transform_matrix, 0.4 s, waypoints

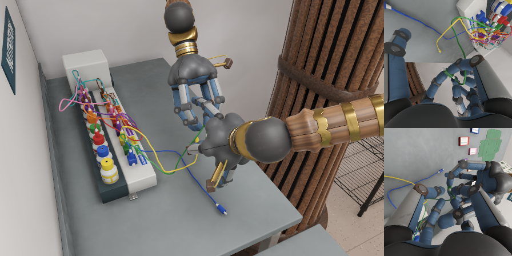R 522 116 1083, 12 63 -77, 80 40 45, 28, tips 0 -24 179, 24 0 179, -1 24 179, -24 0 179. L 525 148 1040, -8 -76 -64, 100 -10 0, 6, tips 0 13 161, 116 0 176, 2 -13 161, -116 0 177. Base. Camera 861 629 1562, -40 -67 -63, -86 51 1
right matrix: -0.584 0.803 0.116 0.522 0.669 0.395 0.630 0.116 0.460 0.446 -0.768 1.083; gripper: 0.028; thumb: 0.000 -0.024 0.179; index: 0.024 0.000 0.179; middle: -0.001 0.024 0.179; ring: -0.024 0.000 0.179
left matrix: 0.061 0.995 -0.075 0.525 0.641 -0.097 -0.762 0.148 -0.765 -0.002 -0.644 1.040; gripper: 0.006; thumb: 0.000 0.013 0.161; index: 0.116 0.000 0.176; middle: 0.002 -0.013 0.161; ring: -0.116 0.000 0.177
base: 0.000 0.000 0.000

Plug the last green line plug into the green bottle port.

right matrix: -0.585 0.802 0.118 0.522 0.667 0.393 0.632 0.119 0.461 0.449 -0.766 1.086; middle: 0.001 0.024 0.179
left matrix: 0.060 0.995 -0.075 0.525 0.643 -0.096 -0.760 0.148 -0.764 -0.002 -0.645 1.040; gripper: 0.000; thumb: 0.000 -0.004 0.147; index: 0.116 0.000 0.177; middle: -0.002 0.014 0.137
